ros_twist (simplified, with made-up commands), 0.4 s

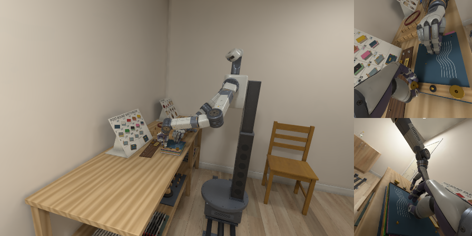R 430 312 50, 13 66 -74, 14 73 67, 9, tips 16 38 122, 24 61 125, 7 61 125, -10 40 66, -21 39 59. L 487 435 57, 0 1 -100, -60 80 1, 15, tips 15 -29 124, 24 -58 126, 6 -60 125, -10 -42 56, -22 -42 51. Base. Camera 41 1584 590, 29 -92 -25, -95 -31 5

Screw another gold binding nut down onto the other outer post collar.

right_twist: {linear: {x: 0.000, y: 0.000, z: 0.000}, angular: {x: 0.00, y: 0.00, z: 0.00}}
right_gripper: {position: 0.042}
right_thumb: {thumb_x: 0.000, thumb_y: 0.000, thumb_z: 0.000}
right_index: {index_x: 0.000, index_y: 0.000, index_z: 0.000}
right_middle: {middle_x: 0.000, middle_y: 0.000, middle_z: 0.000}
right_ring: {ring_x: 0.000, ring_y: 0.000, ring_z: 0.000}
right_little: {little_x: 0.000, little_y: 0.000, little_z: 0.000}
left_twist: {linear: {x: 0.000, y: 0.000, z: -0.001}, angular: {x: 0.00, y: 0.01, z: -2.03}}
left_gripper: {position: 0.000}
left_thumb: {thumb_x: 0.000, thumb_y: 0.000, thumb_z: 0.000}
left_index: {index_x: 0.000, index_y: 0.000, index_z: 0.000}
left_middle: {middle_x: 0.000, middle_y: 0.000, middle_z: 0.000}
left_ring: {ring_x: 0.000, ring_y: 0.000, ring_z: 0.000}
left_little: {little_x: 0.000, little_y: 0.000, little_z: 0.000}
cmd_vel: {linear: {x: 0.000, y: 0.000}, angular: {z: 0.000}}
